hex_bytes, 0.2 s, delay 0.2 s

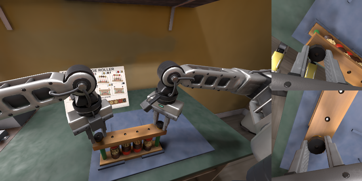R 96 309 265, 0 100 0, -76 0 65, 29. L -128 305 212, 0 100 0, 79 0 62, 29. Base. Camera 1218, 0 51 86, 100 0 0

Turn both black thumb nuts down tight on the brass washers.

80080080080080080074180080080080080080073F800800800
